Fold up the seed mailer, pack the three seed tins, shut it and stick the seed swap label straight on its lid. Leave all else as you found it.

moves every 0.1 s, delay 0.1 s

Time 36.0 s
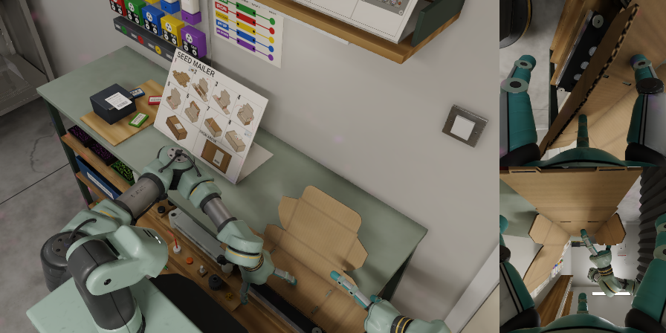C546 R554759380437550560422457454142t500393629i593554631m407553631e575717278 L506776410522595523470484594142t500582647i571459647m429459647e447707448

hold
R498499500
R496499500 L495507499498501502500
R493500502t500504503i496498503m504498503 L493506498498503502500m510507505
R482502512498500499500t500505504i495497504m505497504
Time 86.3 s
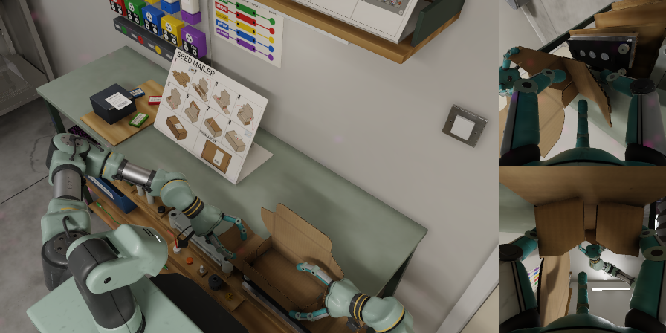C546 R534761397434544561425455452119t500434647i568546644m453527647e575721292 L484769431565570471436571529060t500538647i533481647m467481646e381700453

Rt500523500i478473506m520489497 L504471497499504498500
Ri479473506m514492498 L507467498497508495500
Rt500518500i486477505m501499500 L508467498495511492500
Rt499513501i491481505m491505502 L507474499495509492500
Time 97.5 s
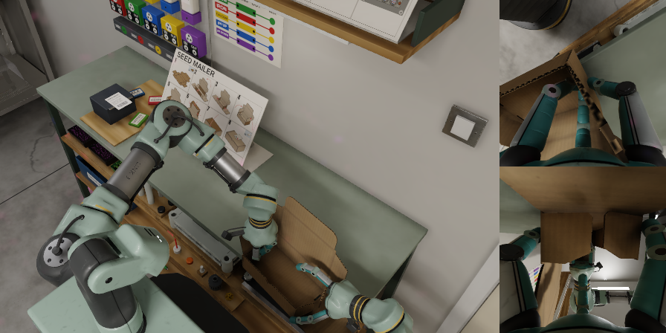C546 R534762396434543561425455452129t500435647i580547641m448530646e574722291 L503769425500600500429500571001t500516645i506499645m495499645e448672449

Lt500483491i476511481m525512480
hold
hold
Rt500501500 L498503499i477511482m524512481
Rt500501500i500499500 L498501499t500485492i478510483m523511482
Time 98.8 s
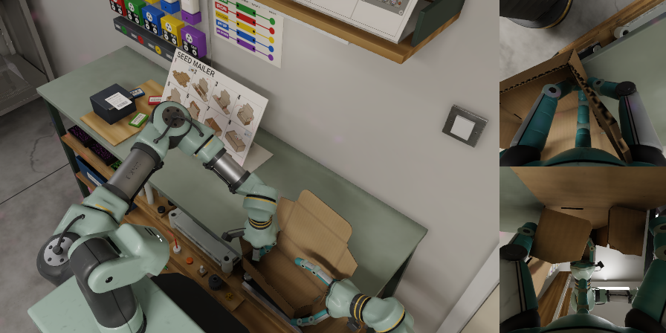C546 R534760397434543562425455452142t500420647i586550635m432539647e575721291 L503769425500600501426500568001t500516645i506499645m495499645e448673449

R499493501i494496505 L496501496499494500500
R499493501t500505500i496497503m505497500 L496501497500494500500e498507502
Rt500511500i499499500m511493500 L496501497e498507502
R499497500t500506500m510494500 Le500507501
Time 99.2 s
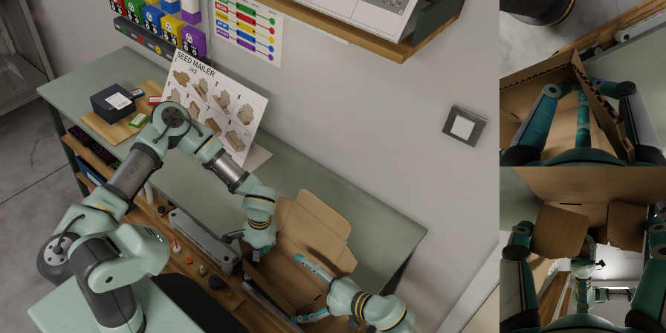C546 R534759397434543561425455451142t500418646i583548638m429541647e575720292 L502769424500600500422500563001t500516645i506500645m496499645e447673449

R499499499t500491497m509495499
Rt500491498i495497503m502499501
Rt500503502i485492508m511494502
Rt500518506i476486511m521488502
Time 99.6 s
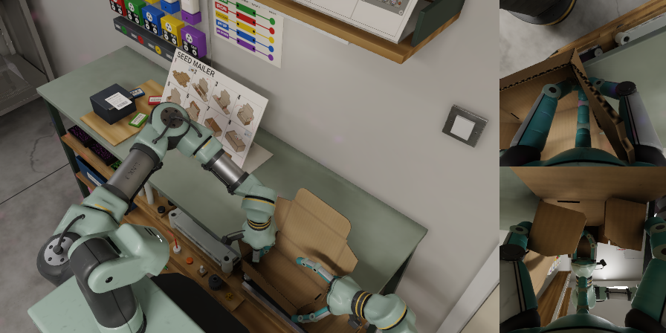C546 R534758397434543561425455451142t500416645i581547639m441534647e575720292 L502769424500600500421500562001t500516645i506500645m496499645e447674450

Rt500519506i475485510m523487500
Rt500517504i475485509m519489498
Rt500521499i474484507m517490495
R498499501t500523498i473482505m513493495
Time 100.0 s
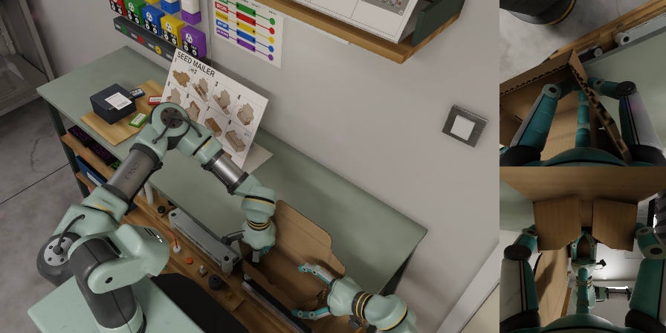C546 R534758396434544561425455451112t500429650i568541645m464521648e575720291 L502769424500600501421500561001t500516645i506500645m495499645e447674450

R498501501t500522498i473479504
R498504501t500517500i479478505m501500500
R498506501t500512500i486481504m492504502
R498506501t500509501i491484504m488507503
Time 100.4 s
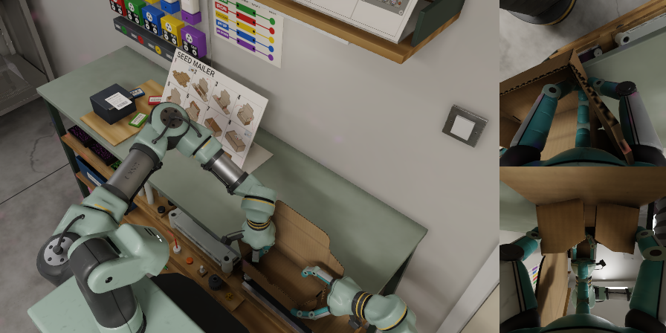C546 R534759397433544561426455450101t500434647i566545645m475515644e575721292 L502769424500600501421500561001t500516645i506500645m495499645e447674450

R498504501t500506501i493486504m487507502 Lt500487494
Rt500505501i494488504m490506501
Rt500503501i495489504m492505501
Ri496490503m494503500
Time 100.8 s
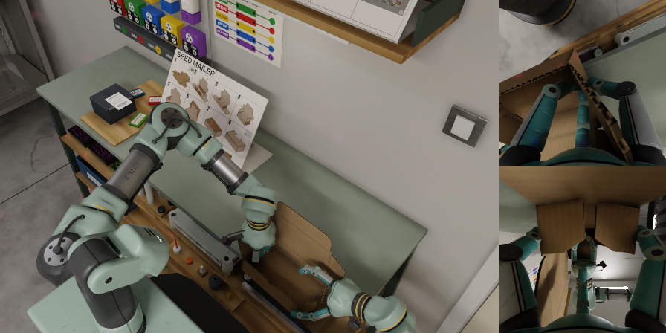C546 R534760397433543561426455451113t500433647i568545644m461523646e575721292 L502769424500600501421500561001t500516645i506500645m495499646e447674450

Rt500502500i496491503m495503500
Rt500502500
Rt500506501i494488504m501499500 Lt500493497i490505494m511505493
R498503500t500509501i489484504m507496499 Lt500501500i499500500m501500500
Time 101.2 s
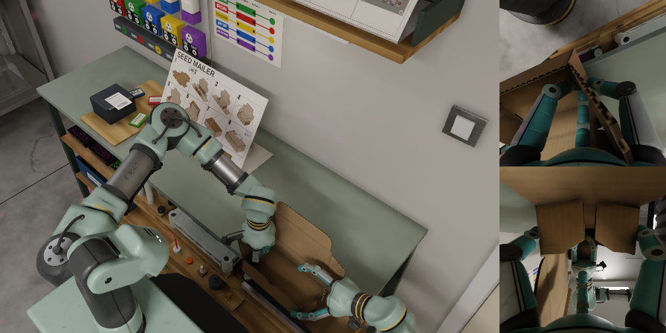C546 R534760397434544561426455451118t500432647i568545645m456526647e575721292 L502769424500600501421500561001t500516645i506500645m495499646e447674450

Rt500514501i483480505m514492498 Lt500501500i501499500m499499500
Rt500517501i479477505m516491497 Lt500502500i502499500m498499500
Rt500515501i485480505m508495499 L498498500499502499500t500500499i500500499m500500499
Rt500511501i490483504m498501501 L497492501497505497500t500501500i501500500m499500500
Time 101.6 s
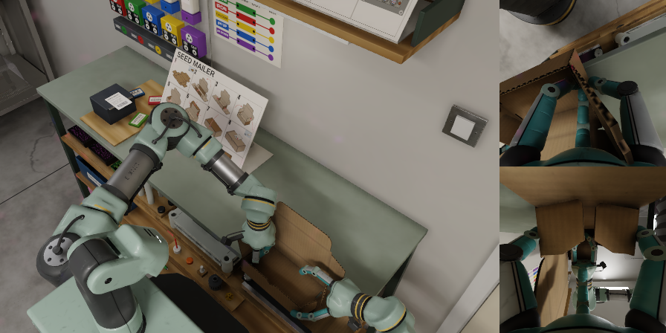C546 R534761397434544561425455451105t500433647i566544645m470517644e574721292 L502769424500600500421500562006t500519645i508498646m494498646e447674450

Rt500508501i493486504m491505502 L496487502495508494500t500511500i513491500m486492500
Rt500506501i495488504m490506502 L495483503494510493500t500519501i516489501m480488500
R498502500t500504501i496489504m491505501 L495480503492509491500t500512500i510492500m486491500
Rt500503500i496490503m493504500 L496478503489506489500t500511501i511492501m487492501
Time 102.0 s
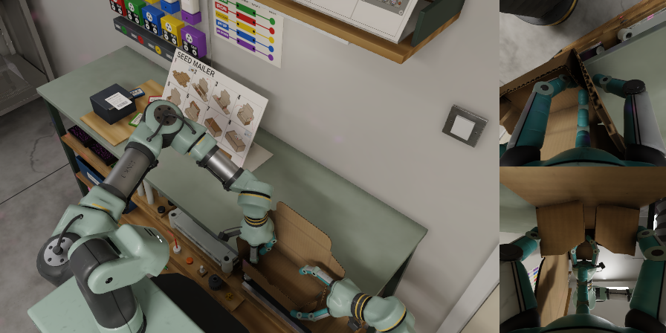C546 R534761397434544561425455451112t500433647i567545645m462522647e574721292 L501766424505600495427507568035t500533646i520490646m480490646e440673452

Rt500502501i496490503m495503500 L498477502487502486500i509494501m492495501
Ri497491502m496502500 L498476502485501485500i507495500
L497477502484500484500t500505500i507495500m494496500
Rt500507501i494488504m503499500 L497478503483500483500t500505500
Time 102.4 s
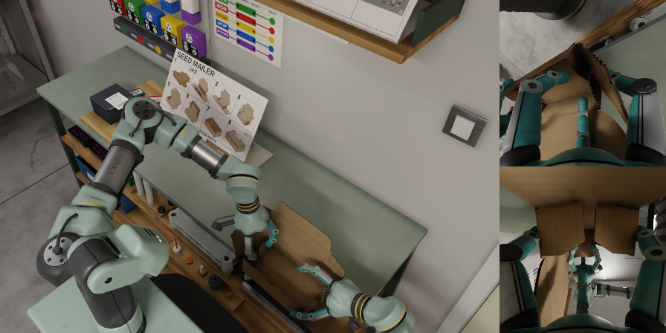C546 R534761397434544561426455451117t500431647i567545645m456525647e574721292 L501759425517597483431524568054t500541647i528484647m471484647e429675455

Rt500512501i490483505m509495499 L497481503483500483500t500504500
Rt500517501i483478505m516491498 L497483503482500482500t500499500i498501500m502501500
Rt500518501i481476505m515491498 L496483503482500482500t500491498i490506497m510506497
Rt500516501i486479505m506496499 L496484504482500482500t500483497i482511494m518510494
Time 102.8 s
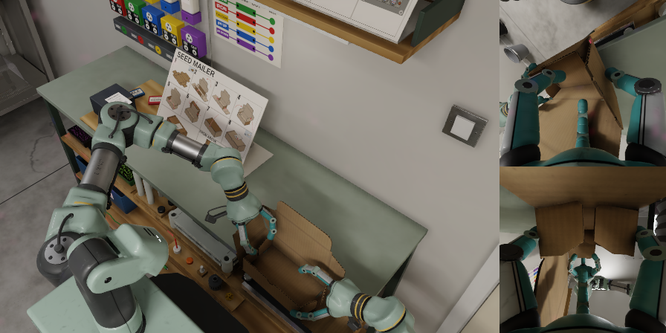C546 R534761397434544561425455451108t500432647i566544645m467519645e574721292 L501752425536586464439551560062t500545647i531482647m469482647e411684458

Rt500511501i491483504m496502501 L496486504482500482500t500481495i479512491m521512491
Rt499508501i494486504m491506502 L496489504482500481500t500500501i510494502m490494502
Rt500506501i495488503m490506501 L496492504481500481500m483490505
Rt500505501i496489503m491505501 L496494505481500480500t500509503
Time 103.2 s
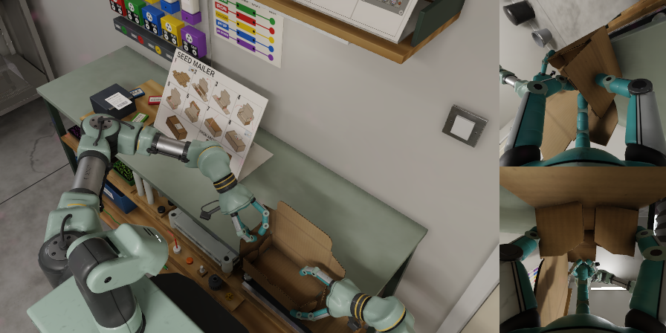C546 R534761397434544561425455451110t500432647i566544645m465520646e574721292 L500748426552568448452573548039t500533645i521488643m479488643e399694457

Rt500504500i497490502m493504500 L495495505481500481500t500505502i507496502
Rt500504500i497491502m495503500 L495496505481499481500
Rt500503500i498492502m496502500 L496496505481499480500t500502501
Rt500503501 L496496505481499480500
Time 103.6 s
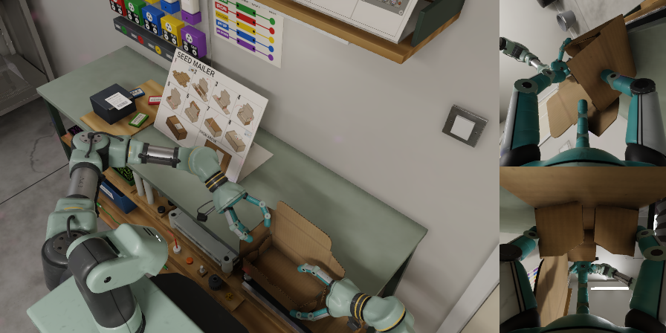C546 R534761397434544561425455451117t500431646i567544645m457525647e574721292 L499746427564544437469590531061t500541648i533481647m467481646e393706455

Rt500508502i495489504m502499500 L501496500483500482500t500499500
Rt500512502i491485504m508495499 L509498492488500487500
Rt500516501i485480505m515492498 L515502485493500492500t500497499
Rt500519501i481476505m516491497 L517506483
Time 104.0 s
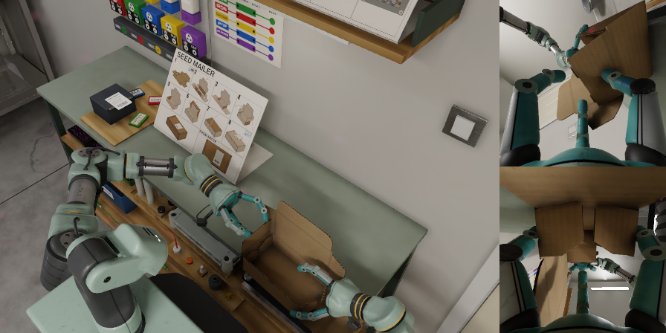C546 R534761397434544561425455451115t500431647i567544645m458524646e574721292 L499744428569522431484598515062t500541648i533481647m467481646e392714453

Rt500517501i485479505m508495499 L514507485t500497499
Rt500513501i491483504m497501501
Rt499509501i494486504m491505502 L504502494
Rt500507501i495488503m489506502 L501501496
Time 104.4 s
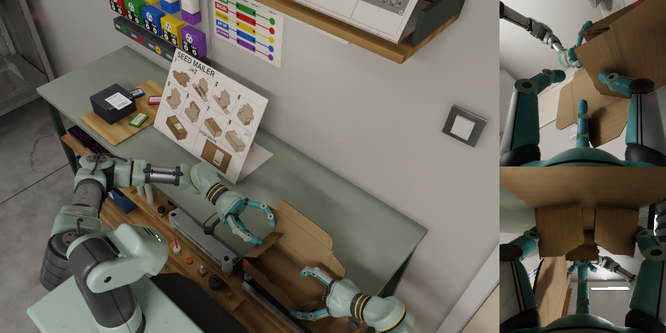C546 R534761397434544561425455451107t500432646i566544645m468518645e574721292 L504746424570518431488598513058t500536646i533481647m467481646e395718452

Rt500506501i496489503m491505501 Lt500503501
Rt500505501i497490503m493504500
Rt500504501i497491503m495503500 Lt500504501
hold
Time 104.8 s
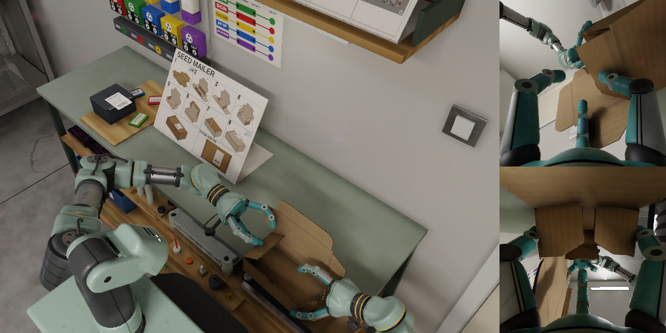C546 R534761397434544561425455451115t500431646i567544645m459524647e574721292 L504746424571518431488598513058t500536646i533481647m467481646e395718452

Rt500505501m499501500 Lt500504501
Rt500510501i493487503m505498499 Lt500505501
Rt500514502i488483505m511494499
Rt500520502i481478505m517490498
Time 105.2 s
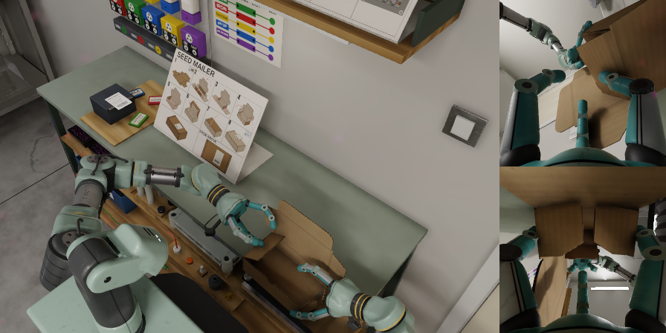C546 R534761397434544561425455451115t500431646i567544645m459524646e574721292 L504746423570518431488598513059t500536646i533481647m467481646e395718452

Rt500517502i486480505m509494499 Lt500500501i498502500m502501501
Rt500513501i490483504m500499500 L499502500504501504500t500496501i495503500m504502501
Rt499510501i493486503m492505501 L498505502509501510500t500495500m504503500
Rt500507501i495488503m490506501 L498507504514501515500t500496500i495503500m505503500
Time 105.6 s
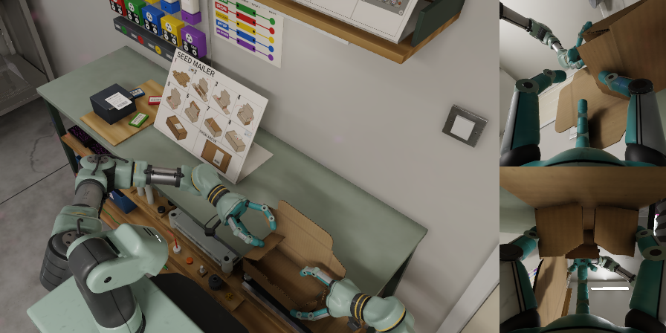C546 R534761397434544561425455451106t500432647i566544645m469517645e574721292 L504747423570519431487598513055t500534647i531482647m469482647e396718452

Rt500505501i496491503m493504501 L497508506517500517500t500495499i493504498m508505498
Rt500503501i498496502m501499500 L496511506516500515500t500489496i485508494m515509494
Rt500501500i500500501m506496499 L495514506514500513500t500483493i477513489m523513489
Rt500499500i501500500m504497499 L494516506511500511500t500482493i477513488m523513488
